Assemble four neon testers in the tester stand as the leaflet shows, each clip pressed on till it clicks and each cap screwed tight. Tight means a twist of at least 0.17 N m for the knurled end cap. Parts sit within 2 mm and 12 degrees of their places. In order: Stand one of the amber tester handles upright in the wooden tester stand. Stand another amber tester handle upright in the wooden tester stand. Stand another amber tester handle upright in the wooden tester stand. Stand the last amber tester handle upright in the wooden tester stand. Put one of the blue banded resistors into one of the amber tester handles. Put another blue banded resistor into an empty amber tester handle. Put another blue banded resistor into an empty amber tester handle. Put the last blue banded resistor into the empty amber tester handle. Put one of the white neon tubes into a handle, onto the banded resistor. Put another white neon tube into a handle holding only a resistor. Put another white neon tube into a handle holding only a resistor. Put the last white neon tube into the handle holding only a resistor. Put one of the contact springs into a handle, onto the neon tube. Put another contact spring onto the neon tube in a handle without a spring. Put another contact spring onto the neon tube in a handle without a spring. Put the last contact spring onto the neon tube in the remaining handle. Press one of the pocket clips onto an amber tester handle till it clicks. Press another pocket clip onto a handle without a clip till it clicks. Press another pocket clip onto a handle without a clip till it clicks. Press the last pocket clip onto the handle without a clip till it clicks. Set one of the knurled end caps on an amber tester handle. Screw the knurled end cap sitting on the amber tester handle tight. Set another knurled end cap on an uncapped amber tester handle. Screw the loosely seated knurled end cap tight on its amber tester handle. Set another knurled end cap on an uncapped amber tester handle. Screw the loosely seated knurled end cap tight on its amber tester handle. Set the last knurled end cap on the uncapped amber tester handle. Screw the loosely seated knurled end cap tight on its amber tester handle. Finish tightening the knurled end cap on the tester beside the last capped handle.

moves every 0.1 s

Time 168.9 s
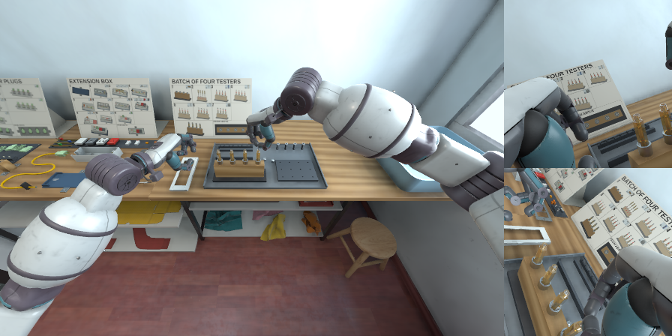C545 R506595370499600500435500576000t524547633i528566636m509555583e625568302 L446603365540580545493551414010t524464633i526420635m509446592e368625231 E500545

R499506500
R500505500
R500503500
hold
hold
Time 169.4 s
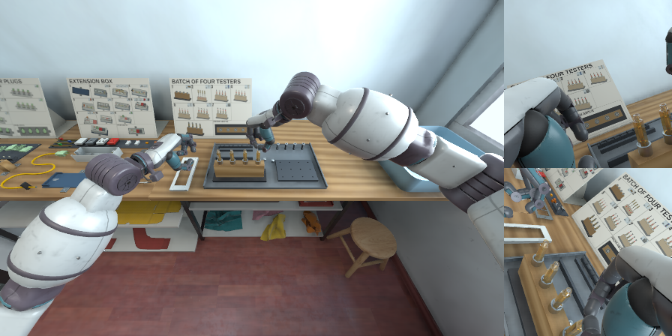C545 R505598370499600500435500576000t524547633i528566636m509555583e625569302 L446603365540580545493551414010t524464633i526420635m509446592e368625231 E500545

hold
R500499500t500502499i500499499
R501498500t501500500i500499500
Rt500499500i500501500
R501497501
R502493503t500497500i500505500m500500503
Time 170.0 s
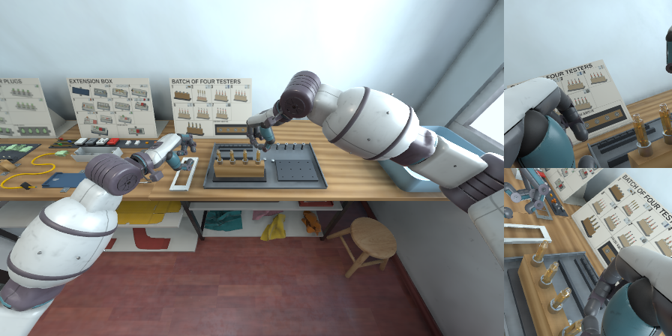C545 R506597370499600500435500576000t524547633i528566636m509555583e625569302 L446603365540580545493551414010t524464633i526420635m509446592e368625231 E500545

R505489507500503500500t500494500i499508500m500500506
R509490511500511500500t500491500i499510500m500500507
R513494515500520500500t500490500i499510500m500500505
R519497520500528500500t500494500m500500503e497494504
R523497525500533500500t500498500i499503499
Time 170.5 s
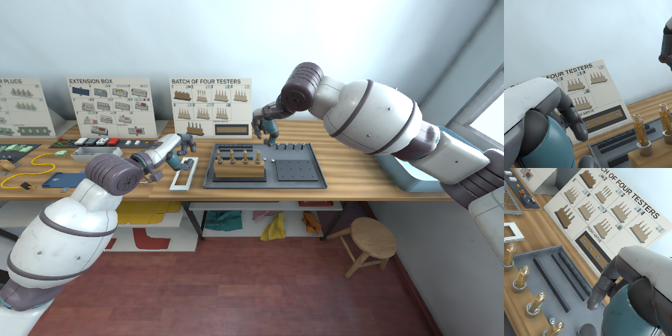C545 R511593376499600500455500589011t524535633i527580636m509554591e624567303 L446603365540580545493551414010t524464633i526420635m509446592e368625231 E500545

R525497529500535500500t500501500m500500501
R525499530501535499500
R523503529501534499500
R521508529501534499500e481499513
R518516529500535499500e476502515
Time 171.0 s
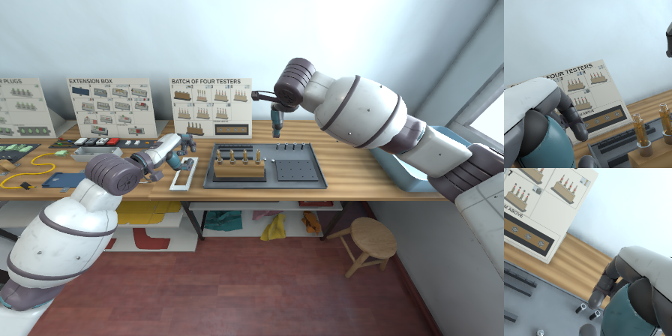C545 R523594391498600500513500599011t524536633i526580635m509554592e618566307 L446603365540580545493551414010t524464633i526420635m509446592e368625232 E500545

R516523530500535498500e471506516
R513530530500535498500e467512516
R512532530501535499500e464513516
R511532528501535499500e462513515
R510531526501533498500e461512514
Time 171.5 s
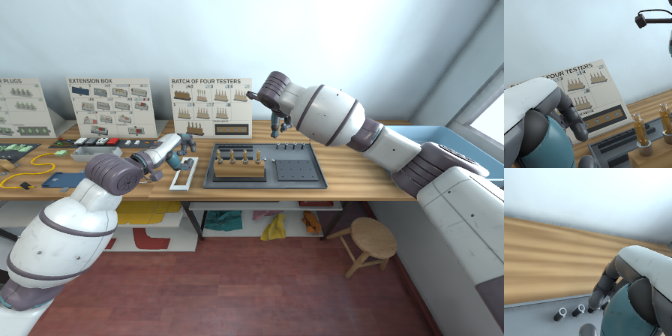C545 R530606405499600500563501577011t524536633i526580635m509554592e602571315 L446603365540580545493551414010t524464633i526420635m509446592e368625232 E500545

R507530521500525498500e467511510
R505530515500515499500e478511505
R503523508501507499500
R502517502
R500508500
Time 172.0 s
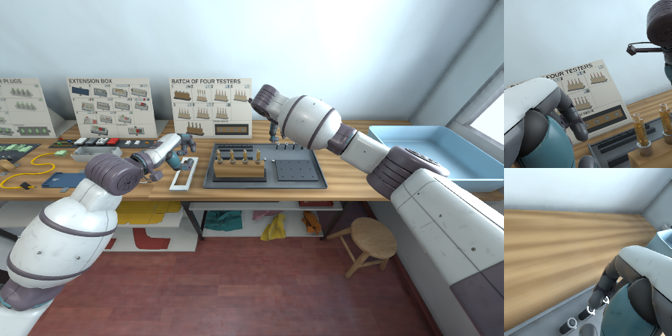C545 R533619413500600500584500554011t524536633i526580635m509554592e592576317 L446603365540580545493551414010t524464633i526420635m509446592e368625231 E500545

hold
hold
hold
R500501499
R500503501
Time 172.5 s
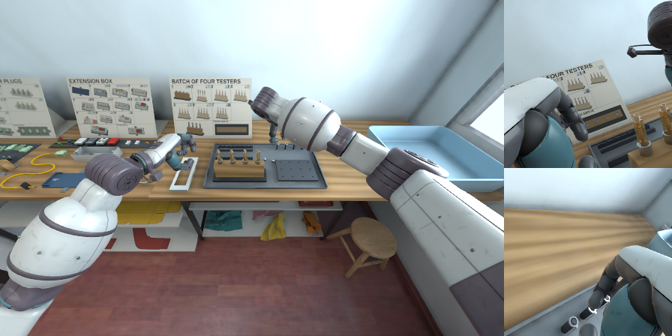C545 R533620413500600500584499554011t524536633i526580635m509554592e592577317 L446603365540580545493551414010t524464633i526420635m509446592e368625231 E500545

R499507504
R498511505
R498514505
R499513504
R500510502
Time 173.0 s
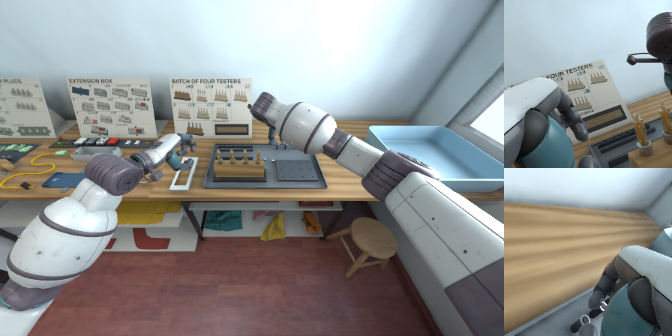C545 R532626415500600500584500554011t524536633i526580635m509554592e590579317 L446603365540580545493551414010t524464633i526420635m509446592e368625231 E500545

R500506500
R500503500
hold
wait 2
Rt500503500i500497500
Rt500504500i501496500
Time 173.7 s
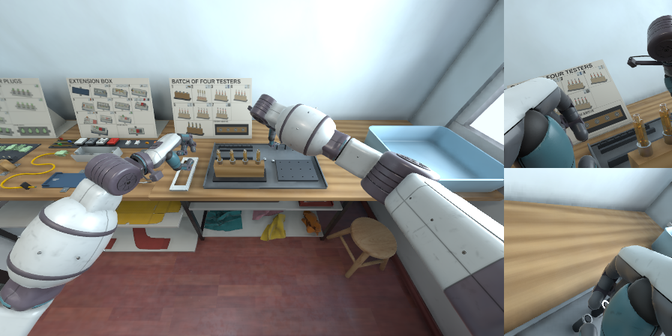C545 R532627415500600500584499554009t524538633i526579635m509554592e590579317 L446603365540580545493551414010t524464633i526420635m509446592e368625232 E500545

Ri501496500
Rt500503500i501496500
Ri500496501
Rt500503500i500496501
Rt500503500i500495500
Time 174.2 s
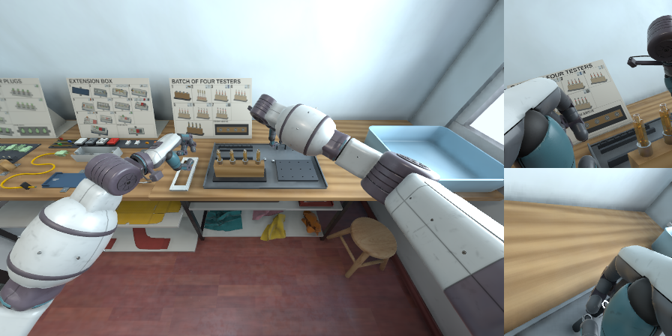C545 R532627415500600500584499554001t524542633i527572636m509554592e590579317 L446603365540580545493551414010t524464633i526420635m509446592e368625231 E500545

Rt500504500i501494500
Rt499500500i501497500
Rt500501498i500498498
Rt500504497i500497497m500500497
Rt501506497i500496497m500499496
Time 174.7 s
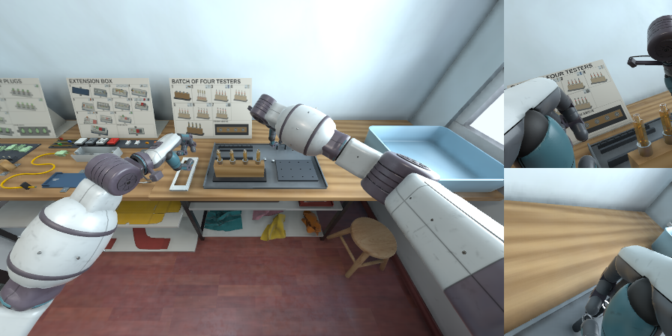C545 R532627415500600500584499554000t524542633i527570635m509554591e590579317 L446603365540580545493551414010t524464633i526420635m509446592e368625231 E500545

R500497500i501496498m500500496
R500491500m500500496
R500486500t501504499i500497499m500500496
R500483500t501503499i500498499m500500496e502489503
R498478499
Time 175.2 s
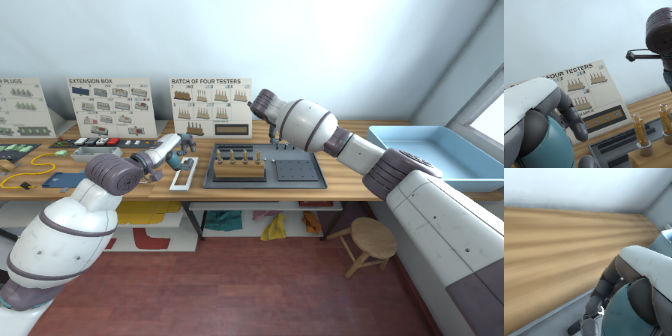C545 R532622415500600501584499554000t524542633i527570636m509554584e590578317 L446603365540580545493551414010t524464633i526420635m509446592e368625231 E500545

R495469497
R485468491499492500500
R472470485499479500500
R461476478500470500500e514490498
R456479474500467500500t501504498i501497499e514491498
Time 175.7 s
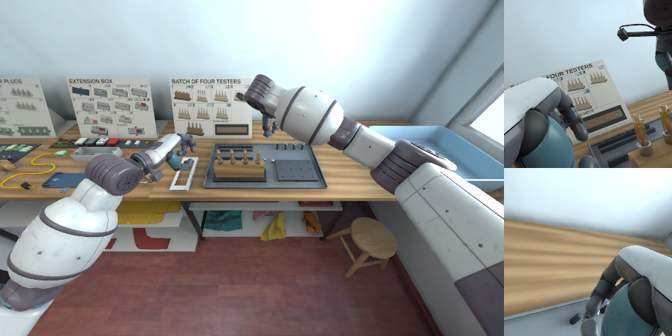C545 R520608408501600501565499576000t524542633i527570635m509554583e593572318 L446603365540580545493551414010t524464633i526420635m509446592e368626231 E500545

R453481473500466500500m500501499e510492499
R452481473499466501500t501505498i501496498m500501497e507494499
R452481473499466501500e504493500
R452481472499466501500t501506497i501495497m500501497e502493501
R451481472499466501500i501494497e499494502
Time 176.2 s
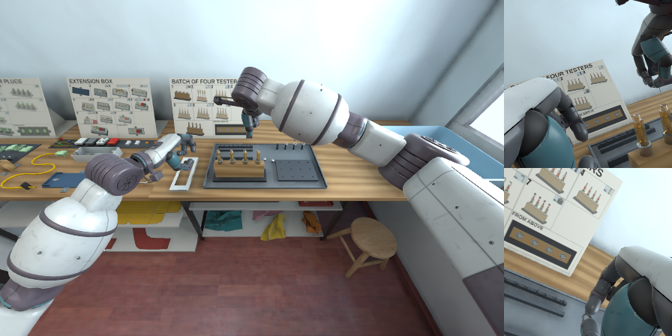C545 R498599395501600501517499599000t524543633i528571636m509556580e596568319 L446603365540580545493551414010t524464633i526420635m509446592e368625231 E500545

R451480473499466501500e495493504
R453483472499467501500m500500499e494495504
R455487469499468501500e494497503
R461493466499473502500e496502501
R470500465500479502500e496505500
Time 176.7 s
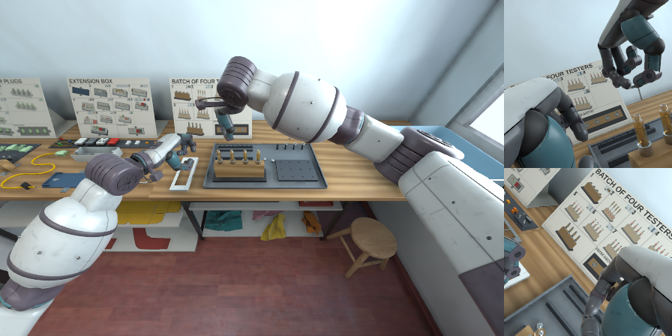C545 R476591380501600500463500593000t525543633i528570636m509556579e593565320 L446603365540580545493551414010t524464633i526420635m509446592e368625231 E500545

R479509469499486501500e499509498
R486513478499492501500
R491515488499496501500
R495516495t500504498i500496498
R498511499t501503499i500497499m500499501
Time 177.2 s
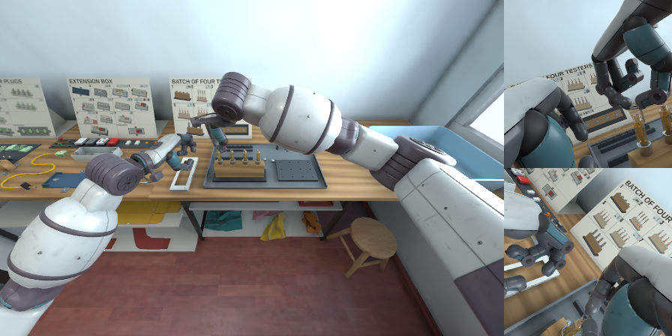C545 R469597370500600500450500587000t524543633i527570636m509556579e592570319 L446603365540580545493551414010t524464633i526420635m509446592e368625231 E500545

R499506500m500499503
Rm500499504
R500500500t500503499
hold
Rt500504498
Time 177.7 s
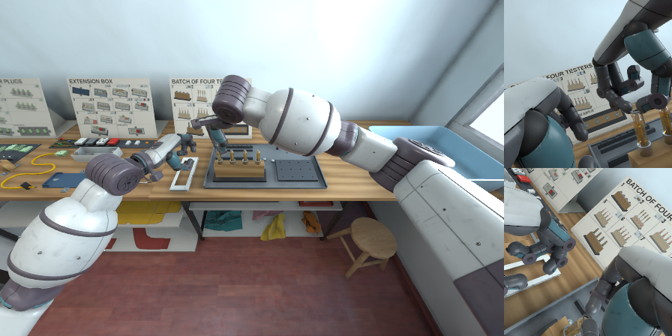C545 R469599370500600500450500587000t525543634i527570636m509555583e592571319 L446603365540580545493551414010t524464633i526420635m509446592e368625231 E500545

R500501500i501496498m500500499
R500503500t501505498
R500503500m500501498
R500503500
hold
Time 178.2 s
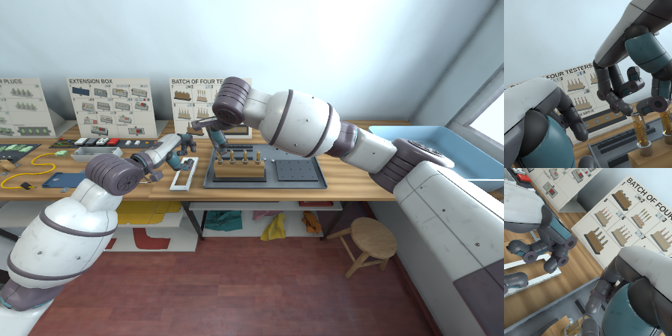C545 R469600370500600500450500587000t525543633i527570636m509556581e592571319 L446603365540580545493551414010t524464633i526420635m509446592e368625231 E500545

R500502500
R500502500
R500503500
R500504500
R500504500
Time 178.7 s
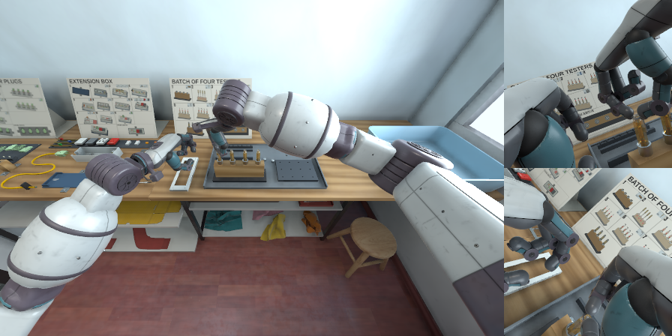C545 R469601370500600500450500587000t525543633i527570636m509556581e592572319 L446603365540580545493551414010t524464633i526420635m509446592e368625231 E500545

hold
hold
hold
R500501500
R500502500
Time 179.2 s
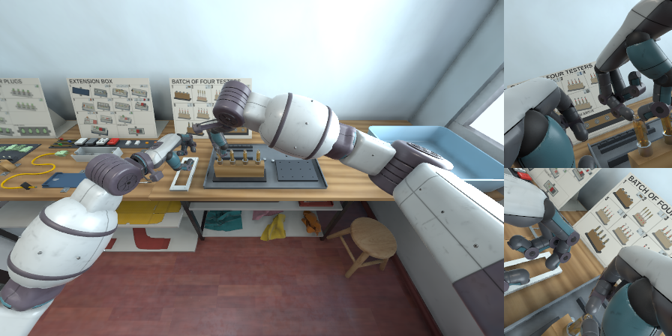C545 R469602370499600500450500587000t525543633i527570636m509556581e592572319 L446603365540580545493551414010t524464633i526420635m509446592e368625231 E500545

R500504500
R500505500i501495498
R500506500t501506498m500500499
R500507500t501507497i501494497
R500509500i501493497m500500499
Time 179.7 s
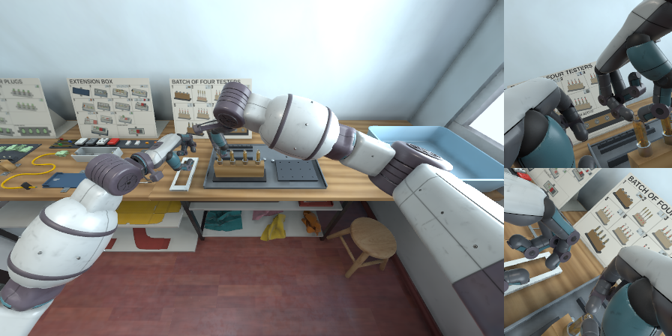C545 R469602370499600500450499587000t525543633i528570635m509556580e592573319 L446603366540580545493551414010t524464633i526420635m509446592e368626232 E500545

R500510500t501508497i501492497m500500499
R500510500t501509497i501492497
Rt501506498i501494498
Rt501504499i500496499m500499502
Rm500499504
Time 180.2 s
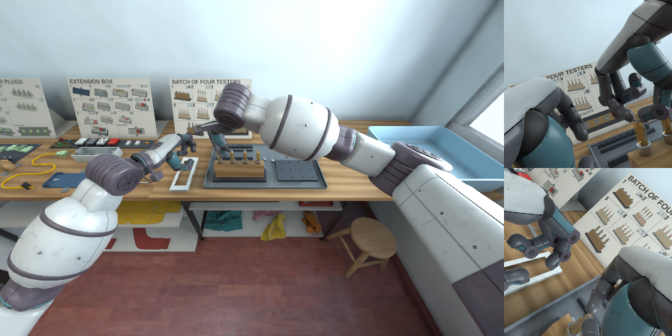C545 R469602370499600500450499587000t524543633i527570635m509555580e592573319 L446603366540580545493551414010t524464633i526420635m509446592e368626232 E500545

hold
Rt501503499i501497499
R500508500t500501500i500499500m500500499
R500507500t500499500i500500501m500500498
R500506500i500501500
R500505500t500498500
R500503500t500498501i500502500
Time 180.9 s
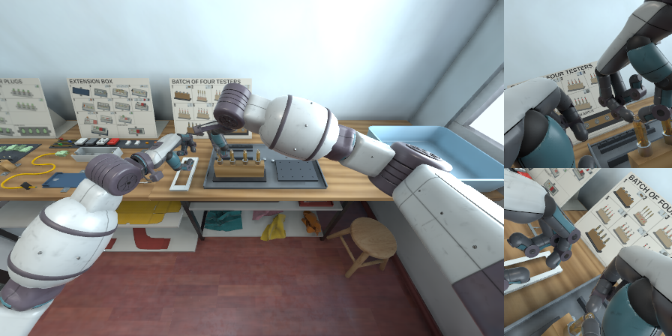C545 R469603370499600500450500587000t524542631i527571634m509555581e592573318 L446603366540580545493551414010t524464633i526420635m509446592e368626232 E500545

R500501500t500495502i499504501
R499499500t500490503i498509501m500500503
R500497500t501489503m500500507
R500491500t500493501m500500508e502493502
R503484501500501500500t500501500i500501500m499500507e503489503
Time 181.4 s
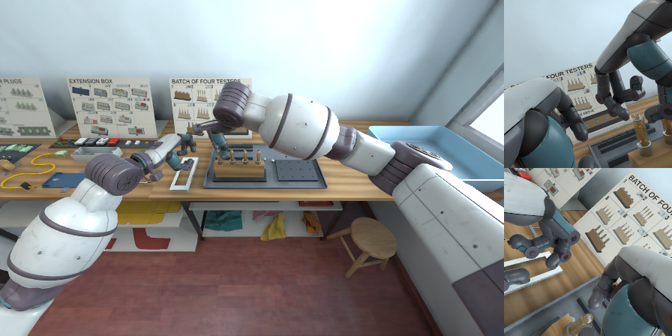C545 R469601370499600500450500587015t524532634i526581636m509554587e592572319 L446603365540580545493551414010t524464633i526420635m509446592e368625231 E500545

R511483504500504501500t500504499m499500505e506489501
R521487508500508501500
R534492513500513500500
R543495516500517500500
R549496519500520500500e524496491
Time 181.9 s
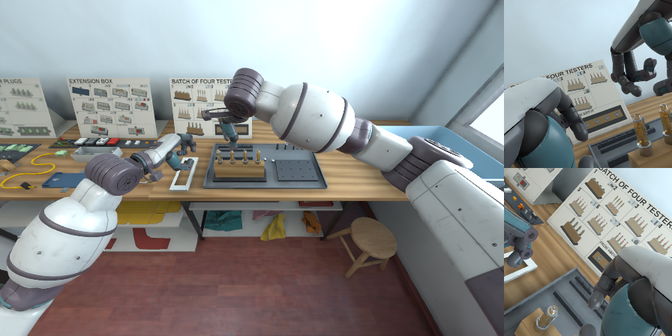C545 R479595374499600500462499593012t524536633i526581636m508554592e599569317 L446603365540580545493551414010t524464633i526420635m509446592e368625232 E500545

R551496519500521499500e524494491
R551496519500520499500e522493491
R551495519500520499500m500500501e521495490
R551496520500520499500e519495491
R551496520500521499500e517495492
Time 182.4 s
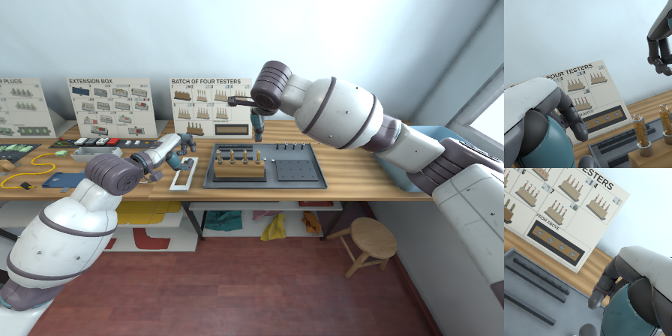C545 R507593385499600500500500600011t524536633i526581636m508554593e611566312 L446603365540580545493551414010t524464633i526420635m509446592e368625232 E500545

R550500522500522499500e513497493
R547505524500523499500e509499495
R540516526500526499500e499503500
R534525528500530499500e488508505
R529531530500532499500e481511508
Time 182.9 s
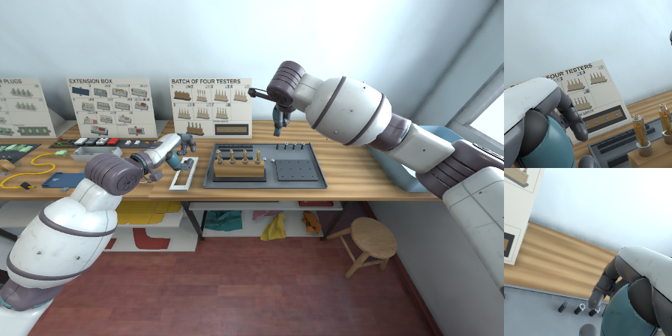C545 R527596396499600500538500593011t524536633i526581636m508554593e613567310 L446603365540580545493551414010t524464633i526420635m509446592e368625232 E500545

R527533531500532499500e476512510
R526534531500532499500e473512511
R524532528500530499500
R518531521500522499500
R511528513501513498500
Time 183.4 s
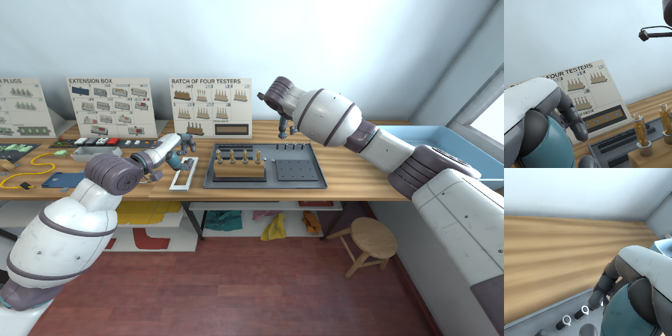C545 R542613411499600499582501558011t524536633i526581636m508554593e602573314 L446603365540580545493551414010t524464633i526420635m509446592e368625231 E500545

R505522507
R501515502
R499508500501500500500
R499503500
R500500500500500500500
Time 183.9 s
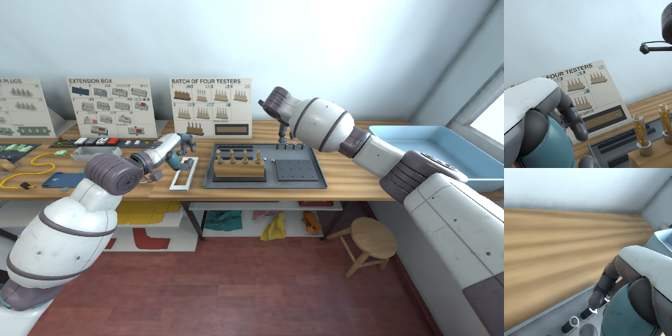C545 R543620413500600501584500554011t524536633i526581636m508554593e600576314 L446603365540580545493551414010t524464633i526420635m509446592e368625232 E500545

hold
R500500500
R499503502
R499507504
R499511505
R499513504e497501500
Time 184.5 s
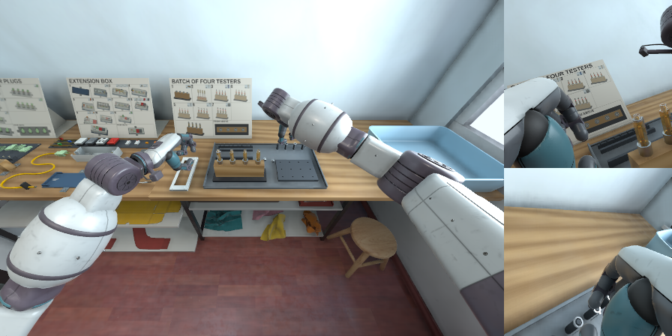C545 R543623414500600500584500554011t524536633i526581636m508554593e598577314 L446603365540580545493551414010t524464633i526420635m509446592e368625232 E500545

R499512503
R500510501
R500508500
hold
R500501500
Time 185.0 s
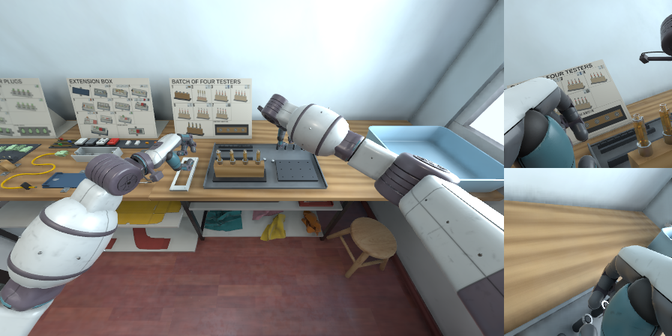C545 R543627415500600500584500554011t524536633i526581636m508554593e597579314 L446603365540580545493551414010t524464633i526420635m509446592e368625231 E500545

hold
hold
Rt500503500i500496500
Rt500504500i501495500
Ri501495500
Rt500502500i501495500
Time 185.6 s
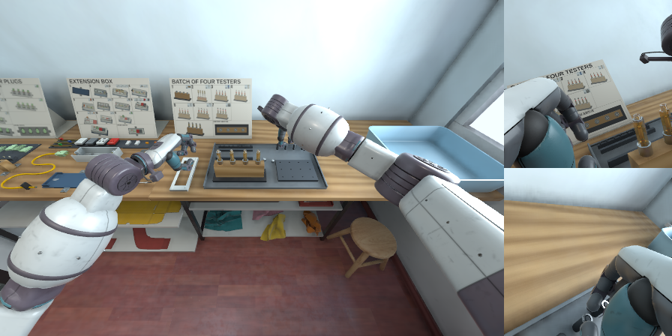C545 R543628415500600500584500554006t524539633i527576636m508554593e598579314 L446603365540580545493551414010t524464633i526420635m509446592e368625231 E500545

Rt500502500i500495500
Rt500503500i500495500
Rt500503500i501495500
Rt500504500i501494500
Rt500499500i500499500
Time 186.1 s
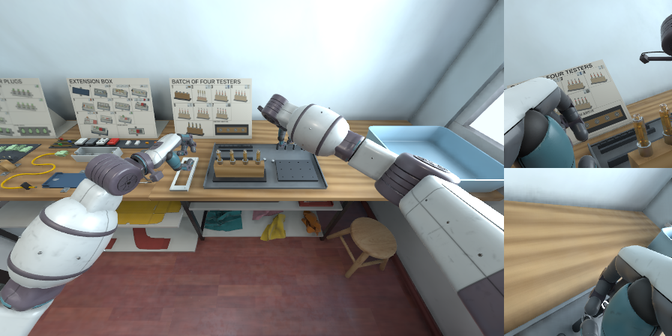C545 R543627415500600500584500554000t524542634i528570637m508554593e598579314 L446603366540580545493551414010t524464633i526420635m509446592e368625231 E500545

Rt500502499i500498498m500500499
Rt501504497i501496496m500500496
Rt501506497i501495497
R500497500m500500496
R500491500i501494497m501500496
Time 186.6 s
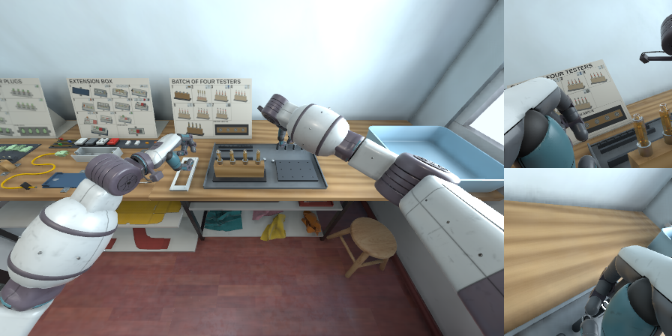C545 R543627415500600500584500554000t524542633i527570636m508554589e598579314 L446603365540580545493551414010t524464633i526420635m509446592e368625231 E500545

R500486500m501500496
R500483500m500500496
R498478499
R495470498m500500496
R486467492500493500500e504485504
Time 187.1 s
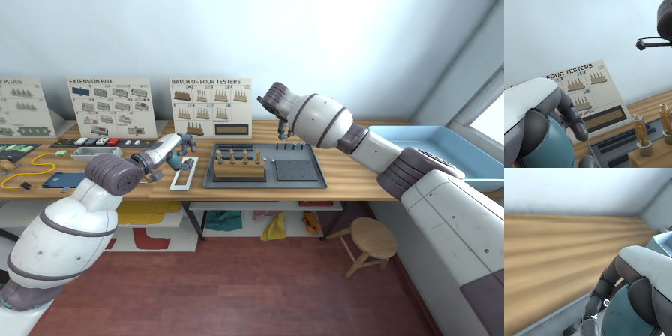C545 R542617414500600500584500554000t524542633i527570636m509554583e598575315 L446603365540580545493551414010t524464633i526420635m509446592e368625231 E500545

R474470485500480500500m500500497e512486500
R464476478500470500500m500501497e517490496
R457479474500466500500e515493495
R454481472499466500500e512494496
R452481472499466501500e508494498
